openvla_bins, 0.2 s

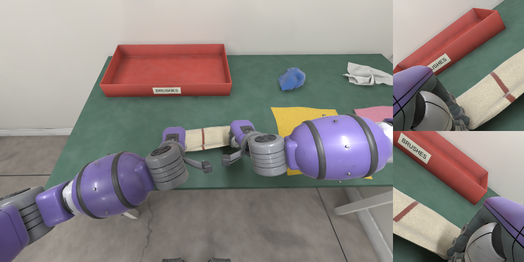R 122 37 572, -1 42 91, -7 -90 42, 0, tips 15 40 125, 22 50 126, 6 49 125, -12 47 122. L -52 56 558, -1 42 91, 7 91 -42, 0, tips 15 -40 126, 22 -53 126, 3 -44 124, -12 -47 122. Base. Head 0 55. Camera 548, 0 -57 -82

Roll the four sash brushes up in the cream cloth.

129 134 136 125 127 127 0 128 128 128 128 128 128 128 128 128 128 128 128 129 135 136 126 128 128 0 128 128 128 128 128 128 128 128 128 128 128 128 128 128 128 128 128
